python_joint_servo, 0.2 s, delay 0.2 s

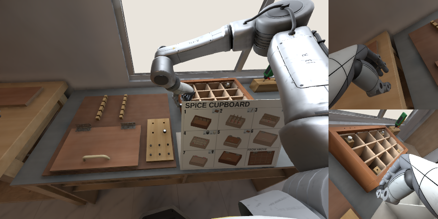R joints 98 49 -99 100 -97 99 -31, 563 -204 145, 0 0 -100, 16 -99 0, 3, tips 16 35 134, 17 62 135, 7 48 68, -11 46 61. L joints 11 79 3 117 66 -77 34, 567 531 222, 0 0 -100, -100 -8 0, 24, tips 15 -30 134, 26 -70 135, 6 -70 136, -11 -44 71. Torso joints 684. Base. Head -13 46. Camera 133 -16 584, 67 -16 -72, -23 -97 0
right.servo_j([1.709, 0.860, -1.732, 1.753, -1.693, 1.734, -0.541])
right.gripper.move(0.003)
right.move_thumb(0.016, 0.035, 0.134)
right.move_index(0.017, 0.062, 0.135)
right.move_middle(0.007, 0.048, 0.068)
right.move_ring(-0.011, 0.046, 0.061)
left.servo_j([0.197, 1.377, 0.057, 2.038, 1.145, -1.337, 0.599])
left.gripper.move(0.024)
left.move_thumb(0.015, -0.030, 0.134)
left.move_index(0.026, -0.070, 0.135)
left.move_middle(0.006, -0.070, 0.136)
left.move_ring(-0.011, -0.044, 0.071)
torso.move(0.684)
base.move(0.000, 0.000, 0.000)
head.move(-0.228, 0.802)

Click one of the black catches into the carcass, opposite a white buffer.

right.servo_j([1.673, 0.968, -1.752, 1.612, -1.659, 1.758, -0.568])
right.gripper.move(0.000)
right.move_thumb(0.017, 0.046, 0.131)
right.move_index(0.019, 0.051, 0.132)
right.move_ring(-0.011, 0.045, 0.061)
left.servo_j([0.198, 1.376, 0.055, 2.036, 1.145, -1.337, 0.598])
